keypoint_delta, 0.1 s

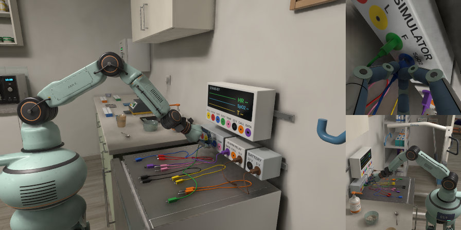R 183 398 1022, 77 56 30, 57 -40 -71, 6, tips 0 -16 146, 0 0 138, -14 8 146. Base. Camera 483, 0 24 97, 100 0 0

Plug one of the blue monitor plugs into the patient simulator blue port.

R503501502503498495497502503t500515492i498498499m516484488
